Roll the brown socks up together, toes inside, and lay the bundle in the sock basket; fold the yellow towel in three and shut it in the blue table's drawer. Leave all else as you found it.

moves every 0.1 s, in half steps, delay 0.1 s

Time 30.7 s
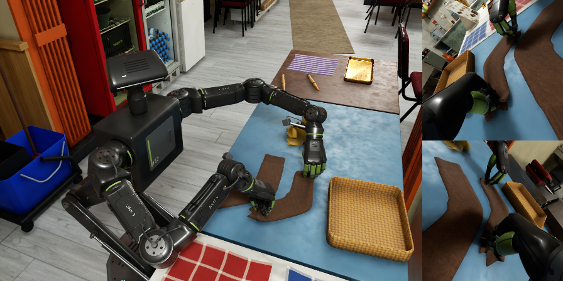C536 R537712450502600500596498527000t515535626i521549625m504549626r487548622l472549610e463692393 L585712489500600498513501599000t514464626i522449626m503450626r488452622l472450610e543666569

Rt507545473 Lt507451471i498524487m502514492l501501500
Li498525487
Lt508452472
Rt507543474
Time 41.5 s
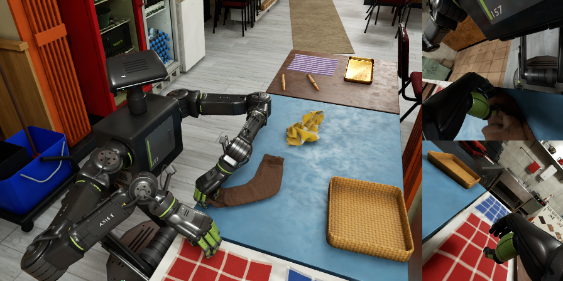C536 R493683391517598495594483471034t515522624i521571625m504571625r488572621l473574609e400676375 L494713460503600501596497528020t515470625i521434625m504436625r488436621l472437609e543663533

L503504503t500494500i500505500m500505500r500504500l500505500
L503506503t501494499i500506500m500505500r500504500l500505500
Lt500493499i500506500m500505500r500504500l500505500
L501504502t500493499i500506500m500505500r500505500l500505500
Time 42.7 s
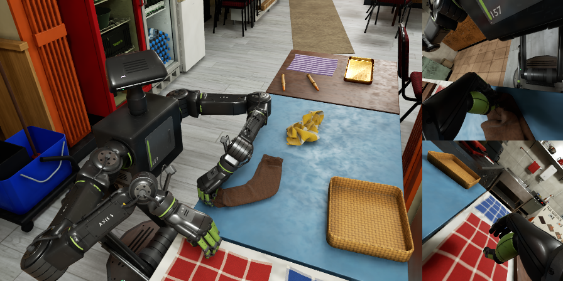C536 R493683391517598495594483471034t515522624i521571625m504571625r488572621l473574609e400676375 L495712460503600501596497528000t514462625i522448626m504449627r487452622l472451609e544664534

Lt507453472i496526486m501513492
hold
L500498502
L503494505499502506500
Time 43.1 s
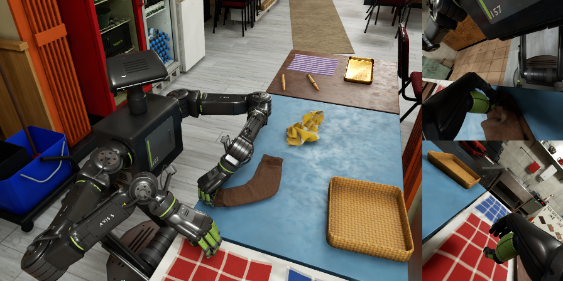C536 R493683391517598495594483471034t515522624i521571625m504571625r488572621l473574609e400676375 L495713460503600501596497528000t515460625i522447626m508447626r487453622l472451609e544664534

L507488506497502514500
L516476508495500521500
L528464511493500527500
L541462517492500533500
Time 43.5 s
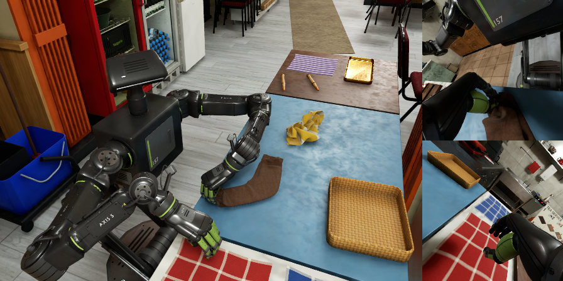C536 R493683390517598495594483471034t515522624i521571625m504571625r488572621l473574609e400676375 L497709461491600498596509527000t515459625i523447626m509447626r487453622l472451609e544667537

L555466518491500537500
L565480520490500539500
L569494521488500538500e498546524
L567510521489500536500e496544516
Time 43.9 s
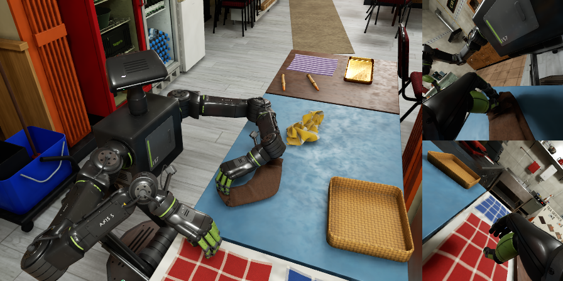C536 R493683391517598495594483471034t515522624i521571625m504571625r488572621l473574609e400676375 L509703465464593490589537525000t515459625i523447626m509447626r487453622l472451609e545675545

L561522519492500531500
L548528516494500525500
L536526513495500519500e491542494
L524520510497502512500e492534492
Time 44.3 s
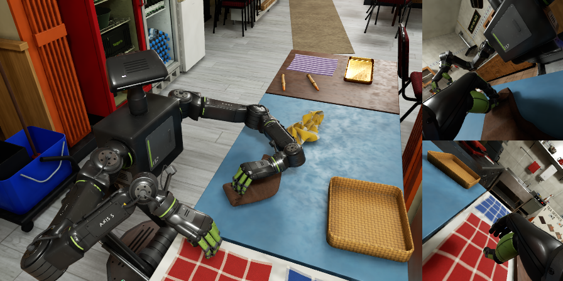C536 R493683390517598495594483471034t515522624i521571625m504571625r488572621l473574609e399676375 L521707468445582484579558522000t515459625i522447626m509447626r487453622l472451609e544684547

L515512506499502506500
L505504503500500502500
hold
hold
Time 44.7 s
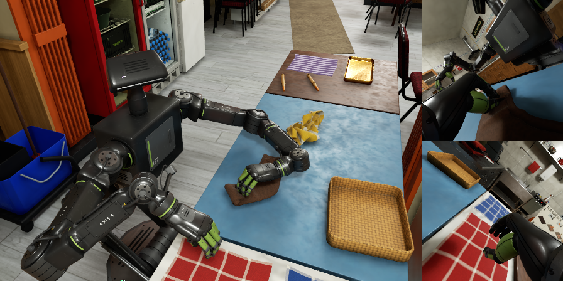C536 R493683390517598495594483471034t515522624i521571625m504571625r488572621l473574609e400676375 L523710469441579484576561521000t515459625i522447626m509447626r487453622l472451609e542689546

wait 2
Lt505462478i497521489m496511493r500497501l499497501
L501498502t502487493i498501498m496497498r499488501l498486502
Lt500515500i499483500m498482500r499476502l500475501
Lt501525500i500478499m500484499r499476501
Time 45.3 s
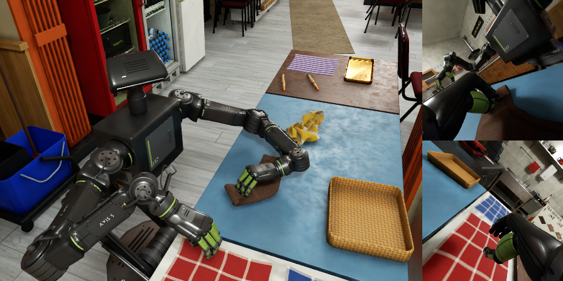C536 R493683390517598495594483471034t515522624i521571625m504571625r488572621l473574609e400676375 L523710469441579484576561521000t514459625i521446626m505446626r487451622l471449610e543689546

Lt501529501i500478499m500482500r501485499
Lt500517500i500489499r501492498l502493498
Lt500514500i500497500r501496498l501495499
Lt500513500i500501500
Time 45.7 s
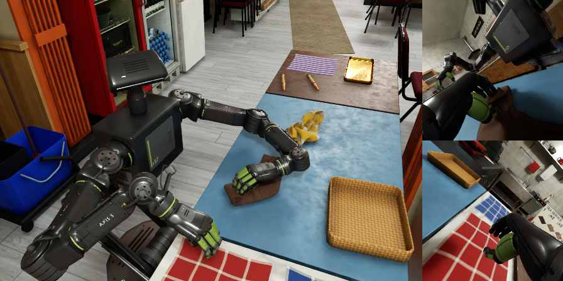C536 R493683390517598495594483471034t515522624i521571625m504571625r488572621l473574609e400676375 L524709469441579484576561521035t515475623i521424625m504427625r487427623l472426610e543689546

Lt500513501
Lt500514501r500499500
Lt499514502
L503502503t499514502
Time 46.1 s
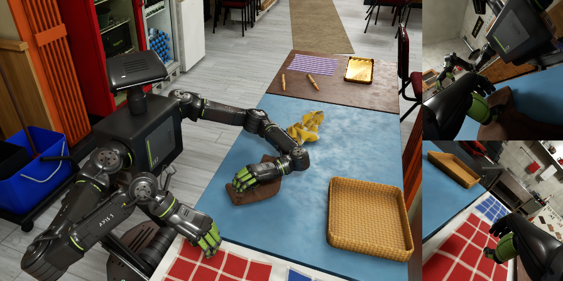C536 R493683390517598495594483471034t515522624i521571625m504571625r488572621l473574609e400676375 L523709469441579484576561521041t516479623i521423625m504423625r488423621l473422610e543689546

Lt499515502
L503504503t499515501
L503504503t499515501
L505504503
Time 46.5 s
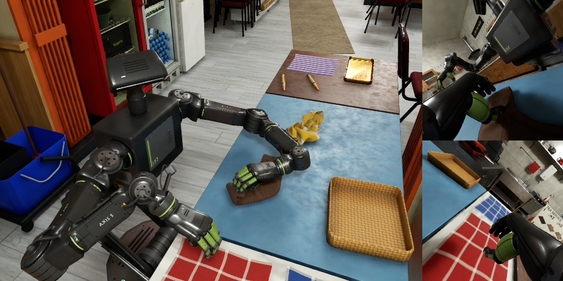C536 R493683391517598495594483471034t515522624i521571625m504571625r488572621l473574609e400676375 L524708469441579484576561521042t515481624i521423625m504423625r488423621l473422610e543689546

L505502505t499515500
hold
L505502503t500514500
L509498504500500498500
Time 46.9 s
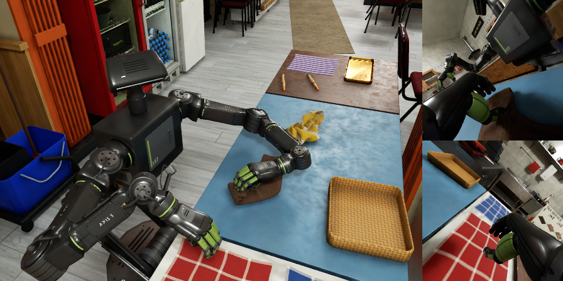C536 R493683391517598495594483471034t515522624i521571625m504571625r488572621l473574609e400676375 L525708469441579484576561521045t515483624i521423625m504423625r488423621l473422610e543688546

L513490505501500494500
L517480506503498488500t500510500
L513464507506498475500t500505500
L499448504510500461500t500498500
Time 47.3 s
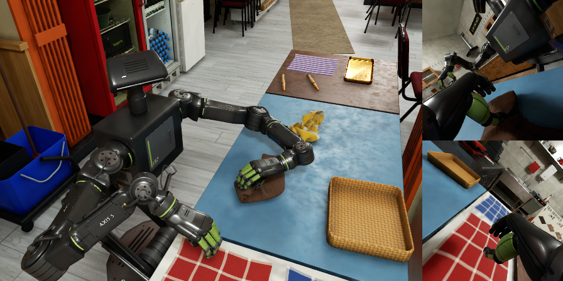C536 R493683390516598495594483471034t515522624i521571625m504571625r488572621l473574609e400676375 L528705470447583485580555523056t515494625i521423625m504423625r488423621l473422610e543686546

L480446497513500448500t500490500e510420502
L459452490518500436500t500489500
L444468486520500429500
L432490483518500428500t500496500
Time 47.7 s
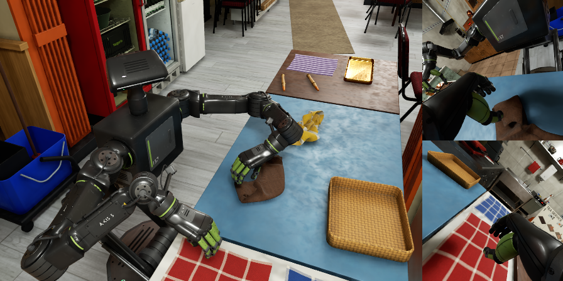C536 R493683391517598495594483471034t515522624i521571625m504571625r488572621l473574609e400676375 L524695469486599496595515527047t515486625i521423625m504423625r488423621l473422610e545670546

L430504482518500430500
L430510482517500434500e474416430
L441508487514500446500
L461506492509500463500
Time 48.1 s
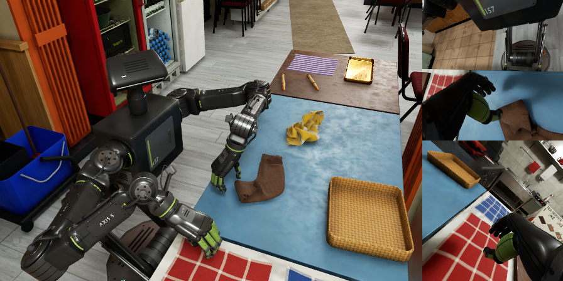C536 R493683390517598495594483471034t515522624i521571625m504571625r488572621l473574609e400676375 L511697465536593510589462525045t515483625i521423625m504423625r488423621l473422610e542652535

L480502497505500481500
L491500502
hold
hold
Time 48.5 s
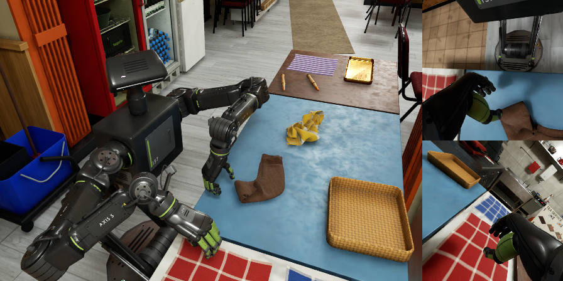C536 R493683391517598495594483471034t515522624i521571625m504571625r488572621l473574609e400676375 L507697464548586514583450524045t515483625i521423625m504423625r488423621l473422610e538645527

L503498503500500500500
L515504508502504492500
L531512516504510484500
L544522521505516479500
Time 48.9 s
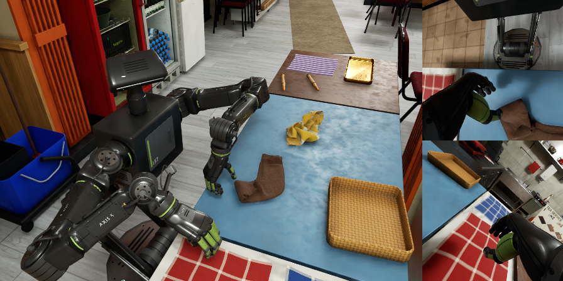C536 R493683390517598495594483471034t515522624i521571625m504571625r488572621l473574609e400676375 L510698465552585513582447521045t515483625i521423625m504423625r488423621l473422610e538645528

L548530522505516479500
L535538517503510486500
L520540509501504494500
L517530506
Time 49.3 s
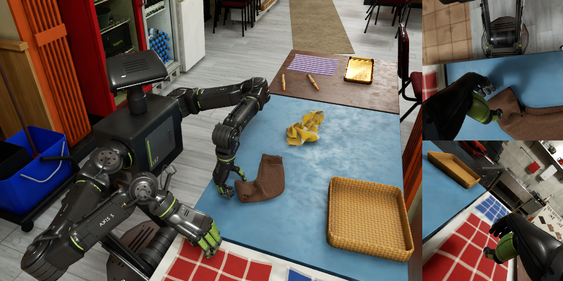C536 R493683391517598495594483471034t515522624i521571625m504571625r488572621l473574609e400676375 L519705469563577511576436512045t515483625i521423625m504423625r488423621l473422610e540647530

L519516505e504504509
L519506505
L517502506
L509500504
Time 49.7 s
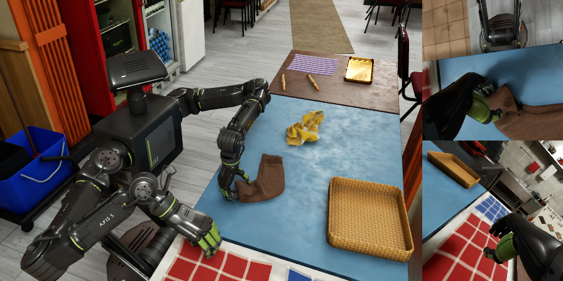C536 R493683390517598495594483471034t515522624i521571625m504571625r488572621l473574609e400676375 L523709469563577511576436512045t515483625i521423625m504423625r488423621l473422610e541649532

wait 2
Lm499500500
Lt500495499i500504500m499505500r500505500l500504500
hold
L500500502t500495500i500505500
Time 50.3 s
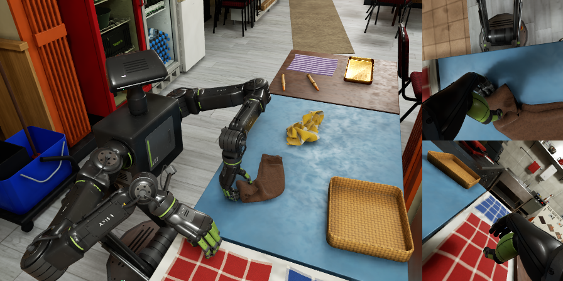C536 R493683390517598495594483471034t515522624i521571625m504571625r488572621l473574609e400676375 L524709469563577511576436512044t515483625i521424625m504424625r488423621l473422610e541649533

Lt500496500i500504500m500505500r500505500l500504500
Li500504500l500504500
Lt500496500i500504500m501505500r500504500l500504500
Li500504500m500505500r500504500l500505500
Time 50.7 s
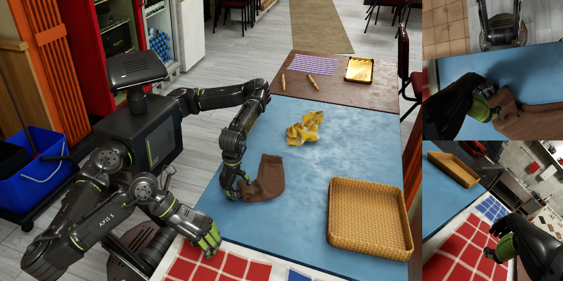C536 R493683390517598495594483471034t515522624i521571625m504571625r488572621l473574609e400676375 L524709469563577511576436512031t515477624i521430625m504431625r488431621l472428610e541649532

Lt500496500i500504500m500505500r500504500l500505500
Lt500496500i500504500m500505500r500504500l500505500
Lt500496500i500504500m500505500r500504500l500506500
Lt500496500i500504500m500505500r500504500l500506500
